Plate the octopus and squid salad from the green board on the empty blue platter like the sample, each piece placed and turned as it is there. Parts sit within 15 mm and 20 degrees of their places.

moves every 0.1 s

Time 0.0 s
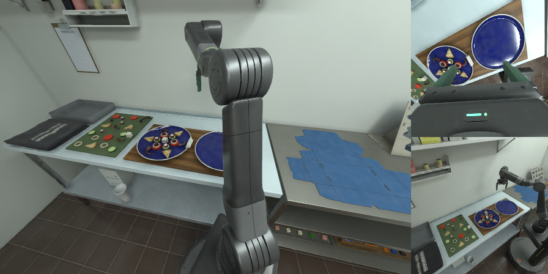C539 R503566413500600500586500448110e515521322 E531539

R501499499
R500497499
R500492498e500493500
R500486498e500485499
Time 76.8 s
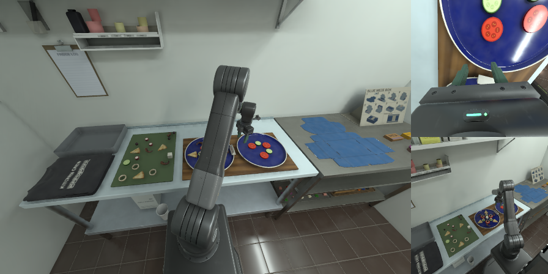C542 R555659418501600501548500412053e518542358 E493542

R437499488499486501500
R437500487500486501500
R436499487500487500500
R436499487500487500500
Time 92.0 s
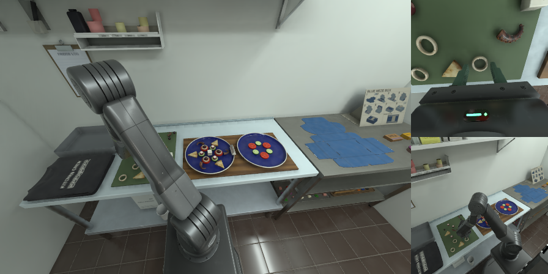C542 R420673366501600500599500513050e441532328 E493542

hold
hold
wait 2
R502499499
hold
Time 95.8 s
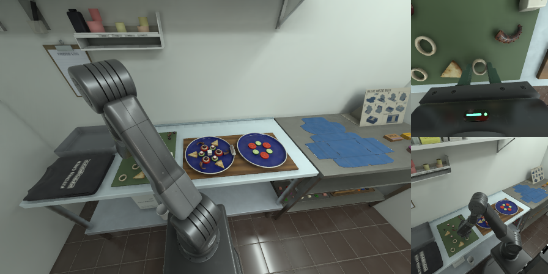C542 R421671366500600500599500513034e443531327 E493542

R522467505500500500496
R539473511500500500508
R552483515
R558493516500500499508
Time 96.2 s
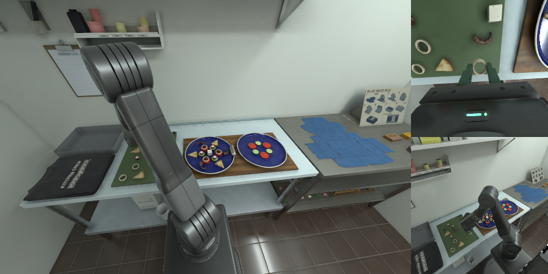C542 R436659371499600500599501513033e457523325 E493542

R560498516
R561499517
R561500517
R561500517
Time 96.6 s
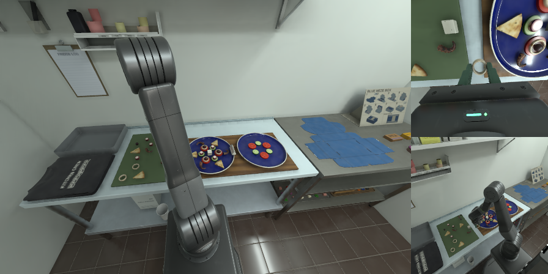C542 R463659378500600499599500513033e469521330 E493542

R561500517
R561500517
R561500518
R561500518
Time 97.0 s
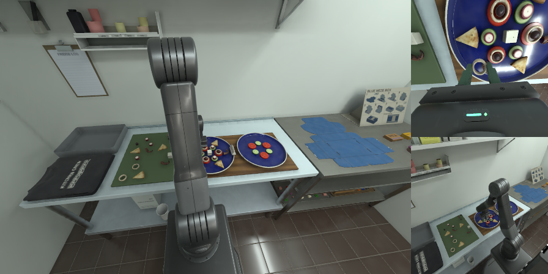C542 R489659386500600500599500513033e482522336 E493542

R561500517
R561500517
R561500517
R560500517
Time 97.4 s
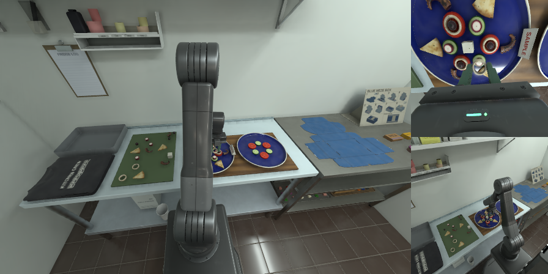C542 R516659394500600500599500513033e496526342 E493542

R560500517
R561500517
R561500517
R560500517
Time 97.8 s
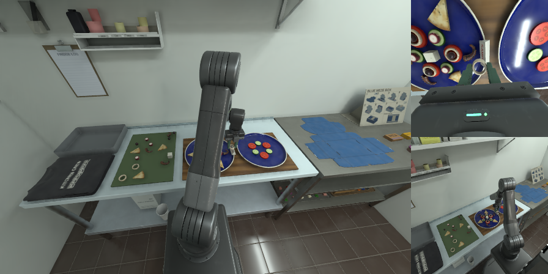C542 R543659401500600500599500513033e510532349 E493542

R559500516
R559499516
R559499517
R559501517
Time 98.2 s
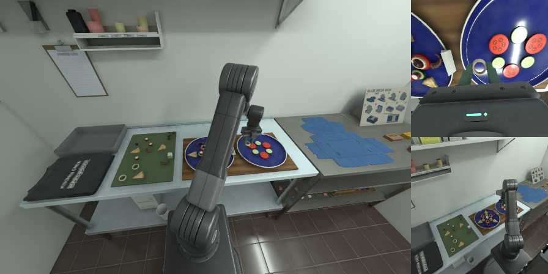C542 R570659409500600500599500513033e525541354 E493542

R558502516
R557503516
R552503514
R544503512
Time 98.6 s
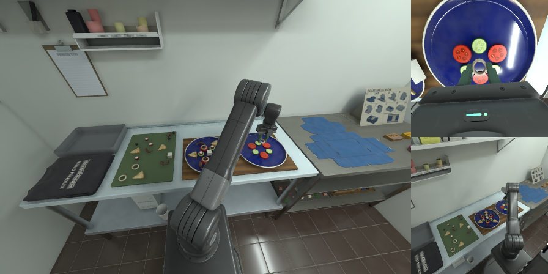C542 R595661417500600499599500513033e539555360 E493542

R532501509
R521500505
R510500502
hold
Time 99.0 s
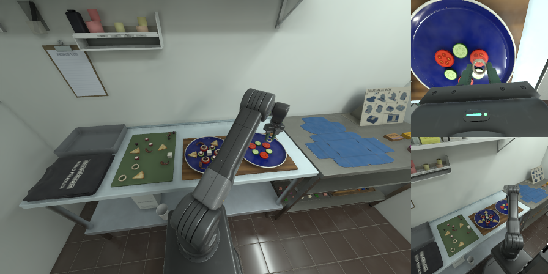C542 R605661420500600500599500513033e544563362 E493542

R499499499
hold
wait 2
R498499499
hold
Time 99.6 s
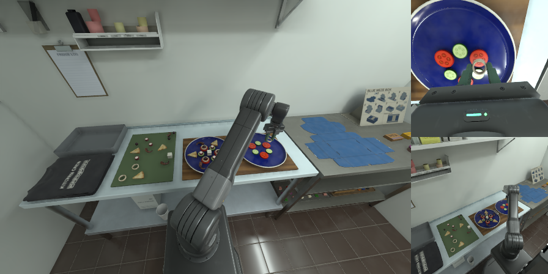C542 R605661420500600500599500513033e544563362 E493542

R498498499
hold
hold
hold
R500510499
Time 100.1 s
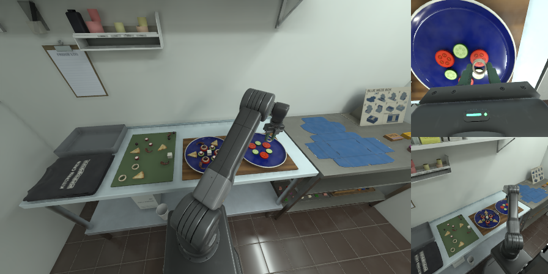C542 R605661420500600500599500513033e544562362 E493542

R500520499
R500521499
R499516499501500500500
R499511499
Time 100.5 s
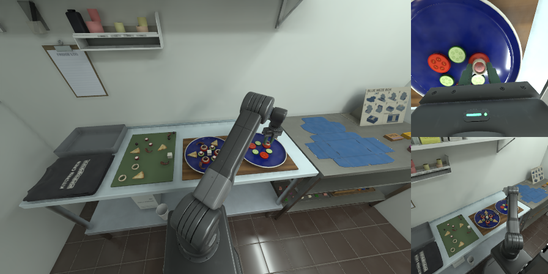C542 R605670420500600500599500513033e546567364 E493542

R499507499500500500514
R499503499
hold
hold
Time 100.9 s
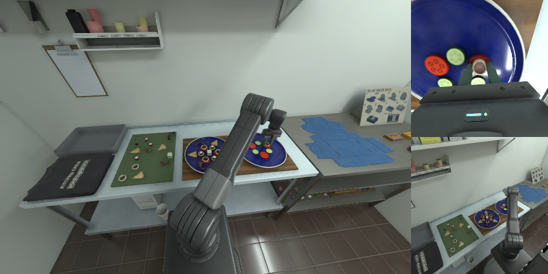C542 R605672420500600500599500513041e546568364 E493542

hold
hold
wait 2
R499493499
R498485498
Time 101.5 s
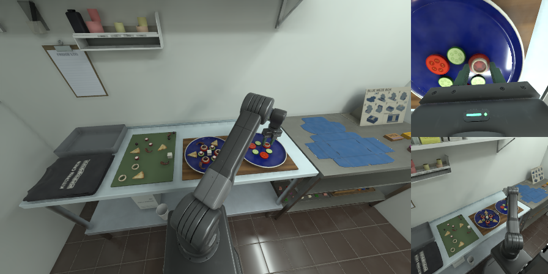C542 R605670420500600500599500513047e546567364 E493542

R493476497
R485471496501500500503
R467475493
R450483489
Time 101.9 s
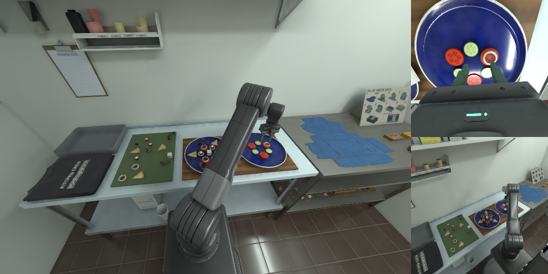C542 R594660418500600501599500513050e540557360 E493542

R441491487
R438497487
R438499487
R438499486
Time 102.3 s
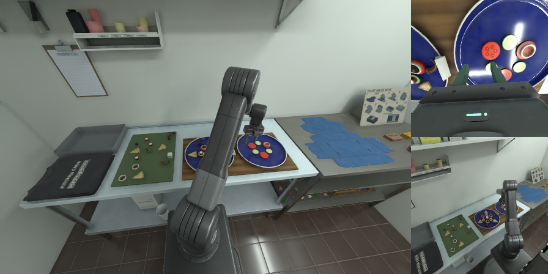C542 R568659412500600501599499513050e525542356 E493542

R438499486
R438499487
R438499487
R438499487
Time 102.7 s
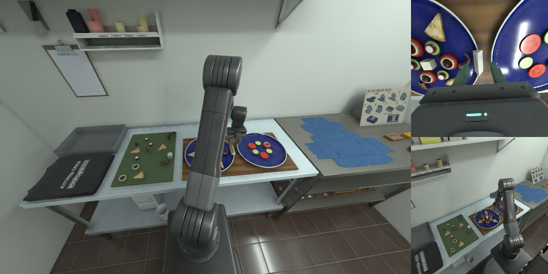C542 R544659407500600501599499513050e510534351 E493542

R438499487
R439499487
R439500486
R438500486
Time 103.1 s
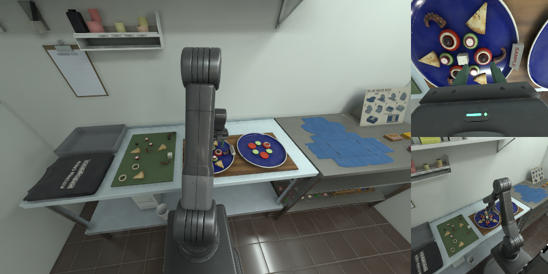C542 R513659401501600501599499513050e496528346 E493542

R438499487
R438499487
R439499487
R439499487
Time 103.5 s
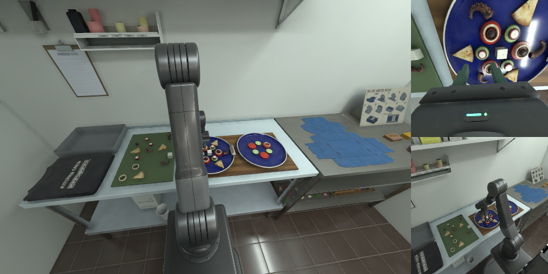C542 R486659395501600501599499513050e482525341 E493542

R438499487
R438499488
R439500488
R439500487
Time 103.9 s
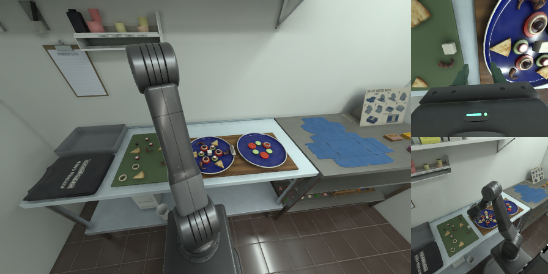C542 R459659389501600501599499513050e468525336 E493542

R438499487
R438499488
R439499488
R439500488
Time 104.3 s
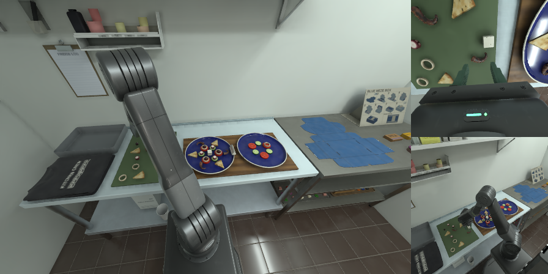C542 R431659383501600501599499513050e455527332 E493542

R438500488
R439501488
R440504488
R442510488
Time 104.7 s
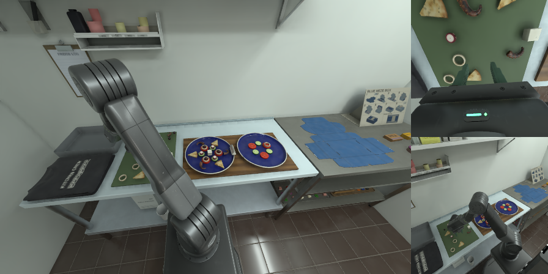C542 R404661378501600501599499513050e442532328 E493542

R452519490
R465525493
R482525497
R495520499
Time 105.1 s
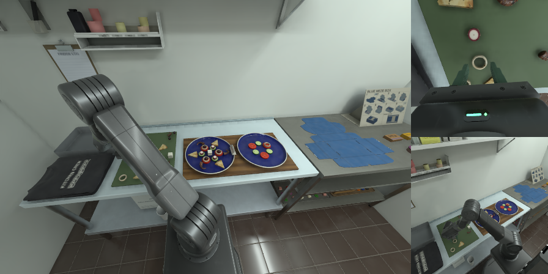C542 R391671375501600500599499513050e430541329 E493542

R500511500
hold
R501499499
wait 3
R502499500
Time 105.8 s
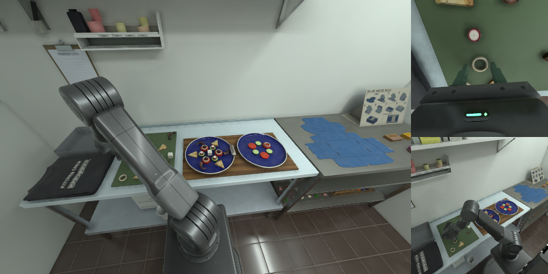C542 R391673375500600500599500513050e428542330 E493542

hold
R502499500
hold
hold
R501499499
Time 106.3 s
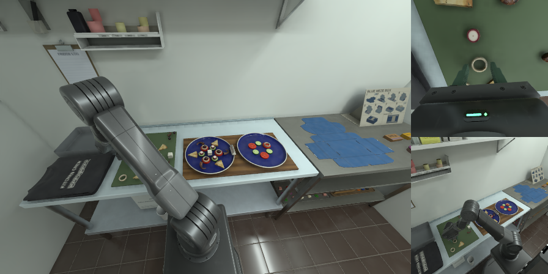C542 R391673376500600500599500513050e428542330 E493542

R501502499
R501507499
R501509499
R501507499
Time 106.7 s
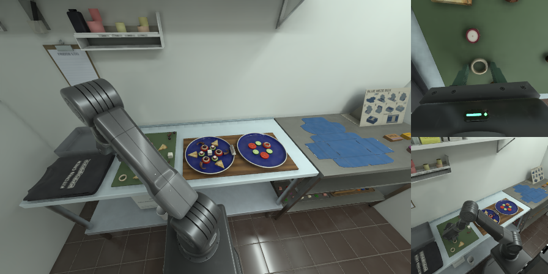C542 R391676376500600500599500513050e427544331 E493542

R501503499
hold
hold
R500499500500500500497
R500499500500500500496
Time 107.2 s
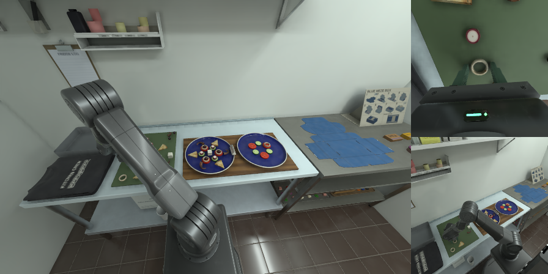C542 R391677376500600500599500513048e427544331 E493542

R501500499
R502500499500500500497
R501499499
R501499499500500500497
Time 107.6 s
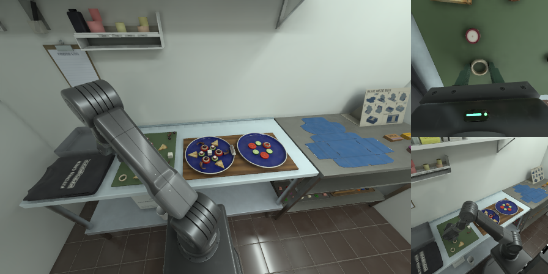C542 R391677376500600500599500513041e426545331 E493542

R501499499
R501499499500500500497
hold
hold
R501499500500500501497
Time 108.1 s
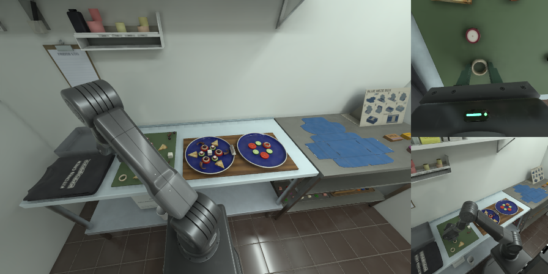C542 R391677375500600500599500513038e426545331 E493542

hold
R501499499500500500500
hold
R501499499500500500497
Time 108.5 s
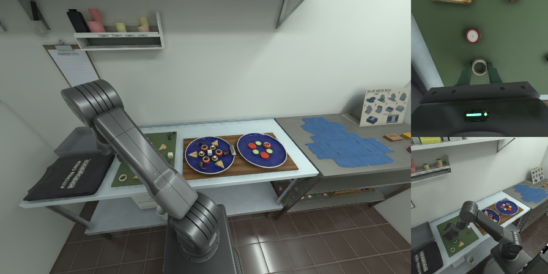C542 R391677376500600500599500513037e427544331 E493542

hold
hold
R501493500
R501485499
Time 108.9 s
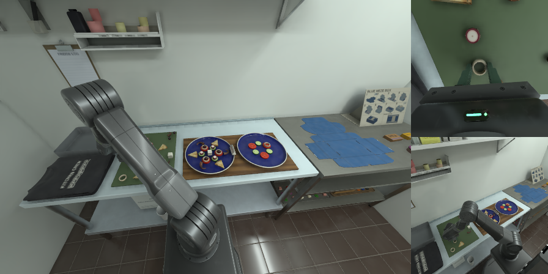C542 R391676376500600500599500513035e427544331 E493542

R503474499
R508467500500500500497
R524467505500500500496
R540473509500500500508
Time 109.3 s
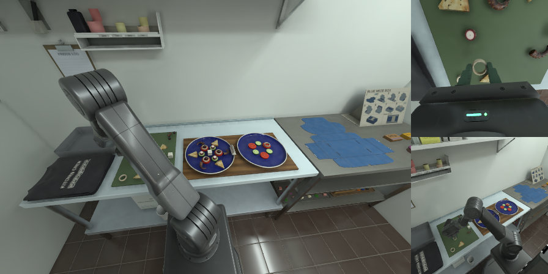C542 R394665376500600500599500513035e435536328 E493542

R553484511
R560493512500500500508
R562498513
R561499514
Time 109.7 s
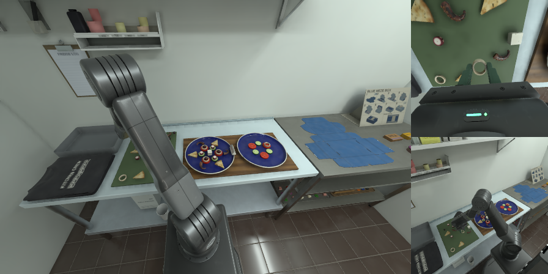C542 R421659382499600500599501513034e449529330 E493542

R562500513
R562499513
R562499513
R562499513
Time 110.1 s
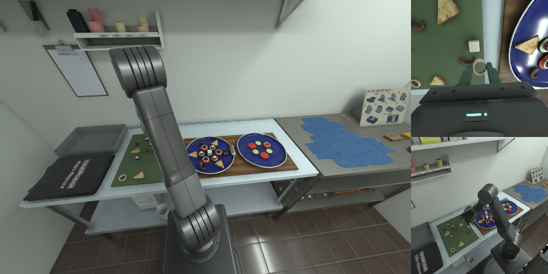C542 R448659389499600500599501513034e462526335 E493542

R562500513
R562500514
R562500513
R561499513
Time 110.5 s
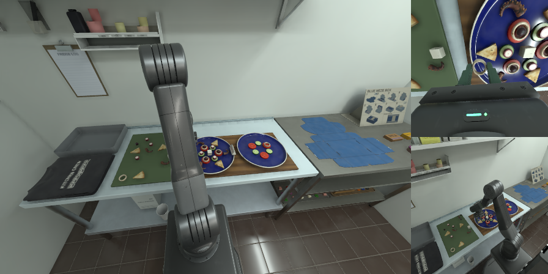C542 R475659395499600500599501513034e475525340 E493542

R561499513
R562500514
R562500514
R561499514
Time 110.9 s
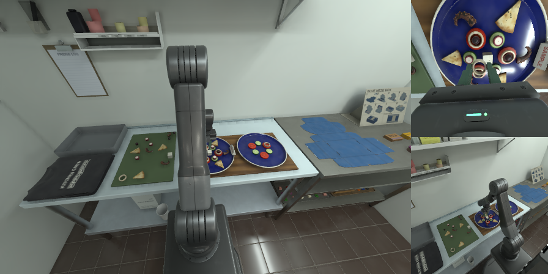C542 R502659401499600500599501513034e489527345 E493542

R561499513
R562500514
R562500514
R561500513
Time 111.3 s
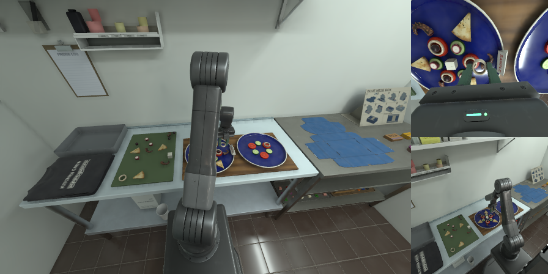C542 R530659407499600500599501513034e503532351 E493542

R560500513
R560500513
R560502513
R559503513
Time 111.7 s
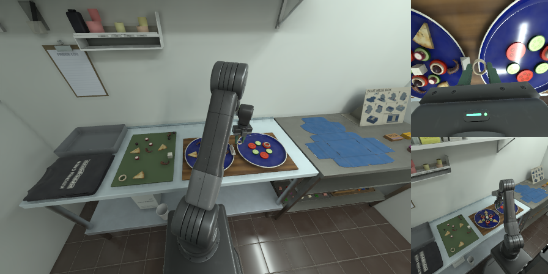C542 R557660413499600500599501513034e518540356 E493542

R553503511
R545503509
R533502507
R522501504
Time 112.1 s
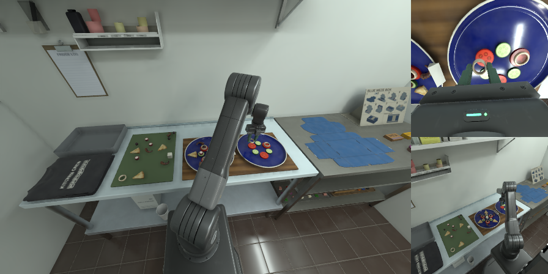C542 R577661418499600500599501513034e529549360 E493542

R510500501
R502499500
hold
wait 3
R498499499
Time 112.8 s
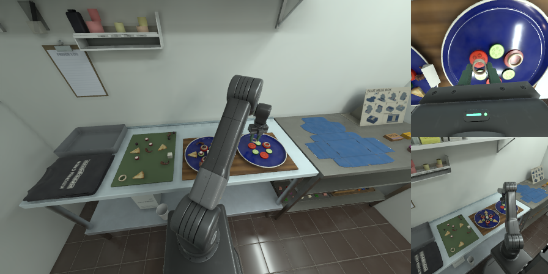C542 R580662419500600500599500513034e531550360 E493542

R497499498
hold
hold
hold
R499508499
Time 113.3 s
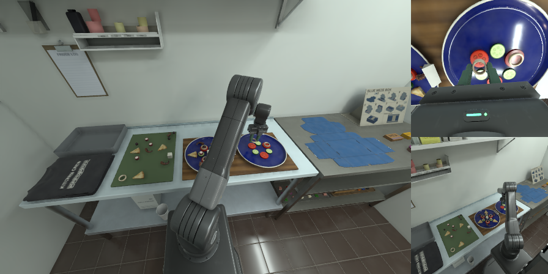C542 R579662418500600500599500513034e530550360 E493542

R499518498
R499521498
R500517499
R500511499
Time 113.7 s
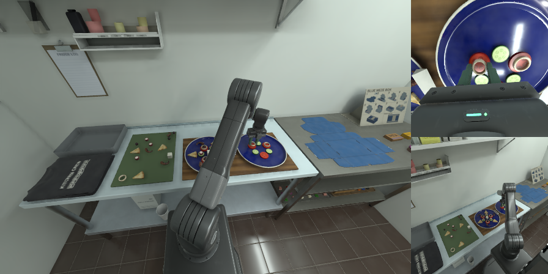C542 R579670418500600500599500513034e532554363 E493542

R499507499500500500513
R499503499
hold
hold
